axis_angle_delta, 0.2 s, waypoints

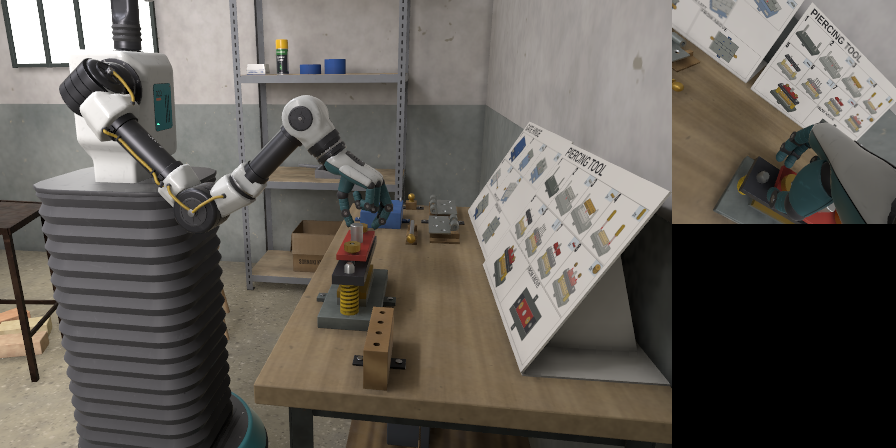R 596 -252 132, 0 0 -100, 100 0 0, 34, tips 15 22 124, 24 71 125, 6 71 125, -10 40 66, -22 40 59. Base. Camera 705 -1207 411, -16 95 -28, 99 16 -1

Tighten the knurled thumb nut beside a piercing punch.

position: -1.9 -1.4 -0.1; rotation: 0.86 0.42 -0.28 0.1; gripper: 3.2; thumb: 0.0 0.1 0.0; index: 0.0 0.0 0.0; ring: 0.0 0.0 0.0; little: 0.0 0.0 0.0
base: 0.0 0.0 0.0
